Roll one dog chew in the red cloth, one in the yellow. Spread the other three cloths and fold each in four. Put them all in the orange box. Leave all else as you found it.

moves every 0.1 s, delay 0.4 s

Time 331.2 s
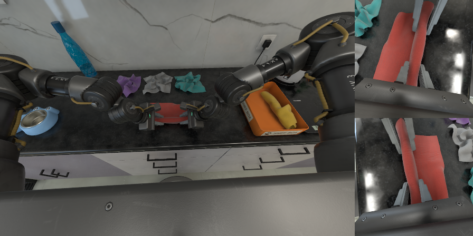C556 R509623333449580530496463593026e596535333 L485624332548581535504537407026e392550318 E497556

R500503501487499499500 L499502501487500499500
R500502501487500499500 L499501501487500499500
R500502501487500499500e500497500 L499501501487500499500
R501501501487500499500 L500500501487500499500
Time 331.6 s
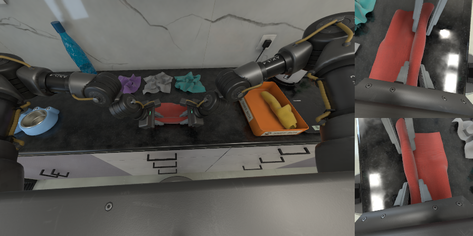C556 R509624333448584518495476597026e599535332 L485625332549584523504524403026e391549318 E497556

R501501501487500499500 L500500502486500499500e504495503
R501501502487500499500 L499500502486500500500
R501501502487500499500 L499500502487500500500
R501502501487499499500 L500501501487500500500
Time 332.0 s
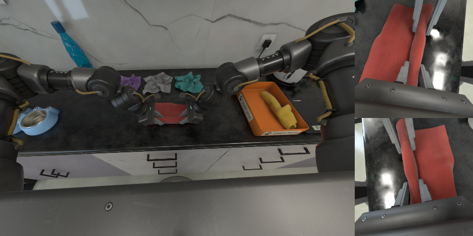C556 R509625334449586503495494600026e598535332 L485625333550586508505506400026e391549318 E497556

R500502501488500499500 L500500501488500499500
R500502501490500499500 L499500501489500500500
R500501501492500499500 L500500501492500500500
L500500501495500500500
